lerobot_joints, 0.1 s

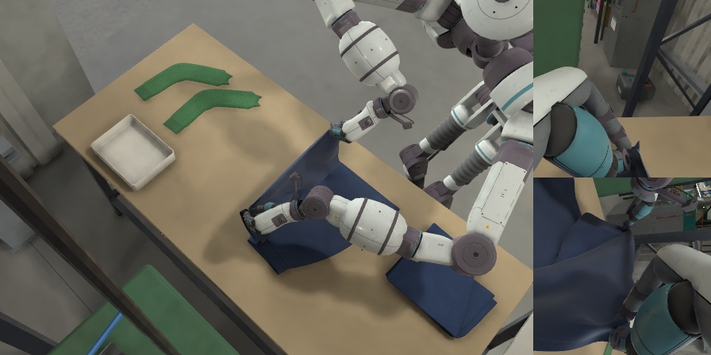R joints 138 21 -111 135 53 -104 71, 567 -37 272, 31 -65 -70, 90 43 0, 0, tips 22 47 152, 25 68 154, 9 56 79. L joints 90 42 -69 93 37 -47 102, 918 99 172, 31 -64 -70, -90 -43 0, 0, tips 20 -47 152, 25 -67 154, 9 -55 79. Torso joints 453. Base. Camera 1100 779 1677, -16 -46 -88, -93 37 -2
{"right_j1.pos": 137.7, "right_j2.pos": 21.3, "right_j3.pos": -111.4, "right_j4.pos": 135.2, "right_j5.pos": 52.6, "right_j6.pos": -103.7, "right_j7.pos": 71.1, "right_grip.pos": 0, "right_thumb_x.pos": 22.2, "right_thumb_y.pos": 47.0, "right_thumb_z.pos": 151.8, "right_index_x.pos": 24.8, "right_index_y.pos": 67.9, "right_index_z.pos": 153.8, "right_middle_x.pos": 8.7, "right_middle_y.pos": 56.2, "right_middle_z.pos": 78.8, "left_j1.pos": 89.5, "left_j2.pos": 41.7, "left_j3.pos": -69.3, "left_j4.pos": 93.0, "left_j5.pos": 36.6, "left_j6.pos": -46.5, "left_j7.pos": 101.6, "left_grip.pos": 0, "left_thumb_x.pos": 20.2, "left_thumb_y.pos": -47.5, "left_thumb_z.pos": 152.3, "left_index_x.pos": 25.4, "left_index_y.pos": -67.2, "left_index_z.pos": 154.3, "left_middle_x.pos": 8.7, "left_middle_y.pos": -55.4, "left_middle_z.pos": 78.8, "t1.pos": 453.0, "forward.pos": 0.0, "left.pos": 0.0, "turn_left.pos": 0.0}

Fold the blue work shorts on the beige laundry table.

{"right_j1.pos": 142.2, "right_j2.pos": 19.4, "right_j3.pos": -115.0, "right_j4.pos": 135.2, "right_j5.pos": 54.4, "right_j6.pos": -102.6, "right_j7.pos": 71.5, "right_grip.pos": 0, "right_thumb_x.pos": 25.3, "right_thumb_y.pos": 77.8, "right_thumb_z.pos": 138.0, "right_index_x.pos": 30.8, "right_index_y.pos": 37.8, "right_index_z.pos": 138.9, "right_middle_x.pos": 8.7, "right_middle_y.pos": 55.6, "right_middle_z.pos": 79.0, "left_j1.pos": 88.3, "left_j2.pos": 41.6, "left_j3.pos": -67.9, "left_j4.pos": 92.8, "left_j5.pos": 35.4, "left_j6.pos": -43.7, "left_j7.pos": 103.4, "left_grip.pos": 0, "left_thumb_x.pos": 25.3, "left_thumb_y.pos": -80.0, "left_thumb_z.pos": 137.9, "left_index_x.pos": 31.1, "left_index_y.pos": -34.4, "left_index_z.pos": 137.3, "left_middle_x.pos": 8.7, "left_middle_y.pos": -54.7, "left_middle_z.pos": 79.3, "t1.pos": 452.7, "forward.pos": 0.0, "left.pos": -0.2, "turn_left.pos": 0.0}
